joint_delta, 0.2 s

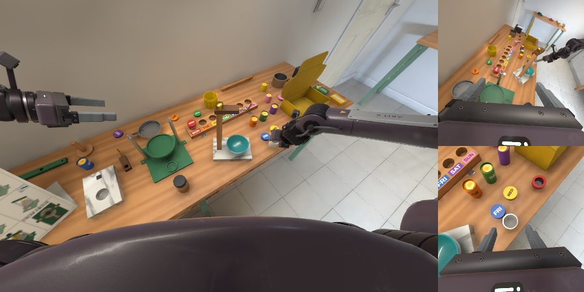R joints 99 62 -124 113 -49 -33 -32, 514 -301 93, 48 -13 -87, -26 -97 1, 62. L joints -35 74 60 118 -67 32 -99, 450 307 367, 48 -70 -53, -72 -66 22, 110. Torso joints 809. Base. Camera 125 -3 656, 54 -2 -84, -4 -100 0

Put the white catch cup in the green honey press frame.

R494490503480508509494500 L501498502502498500500500 B500500500
